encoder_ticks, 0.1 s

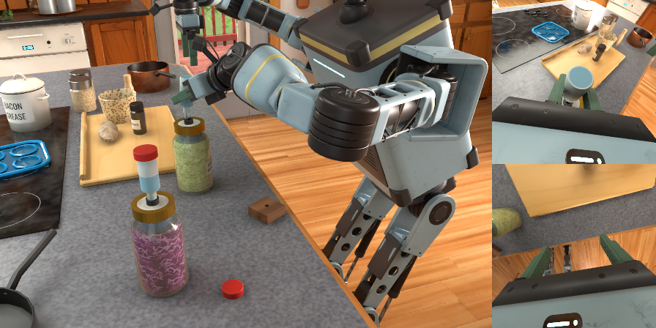R joints 139 52 -90 103 -69 107 -126, 448 -277 263, 0 -1 -100, 1 -100 1, 94. L joints 120 36 -86 118 59 -45 46, 517 -19 237, 55 -68 -48, -79 -61 -3, 31. Torso joints 444. Base. Camera 668 1029 592, -24 -86 -46, -96 29 -3
3633,2639,1028,3220,1268,3267,613,94,3418,2458,1064,3393,2719,1539,2573,31,444,0,0,2048

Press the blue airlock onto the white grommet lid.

3632,2639,1027,3218,1267,3267,612,94,3407,2458,1061,3393,2707,1543,2574,0,444,0,0,2048
